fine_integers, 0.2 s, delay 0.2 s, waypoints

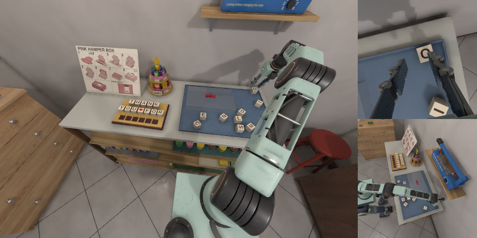R 726 -300 909, 32 1 -95, 3 -100 0, 43. Base. Camera -7 144 1431, 59 7 -81, 12 -99 0
72583,-30042,90932,-30925,-419,-5143,4309,0,0,0

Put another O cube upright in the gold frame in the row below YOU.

73359,-31506,89682,-30874,-977,-5425,4309,-70,-40,-7
